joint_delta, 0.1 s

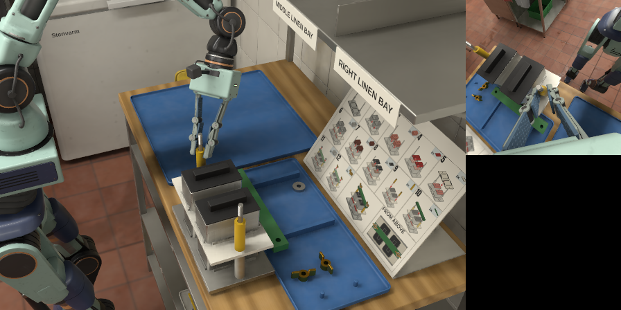R joints -12 32 -28 104 -13 64 128, 406 -183 181, -36 -35 -86, -70 71 0, 20. Torso joints 421. Base. Camera 102 -1122 970, 29 72 -64, 93 -37 0

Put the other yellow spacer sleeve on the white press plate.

R499500500501499499501510 B500500500
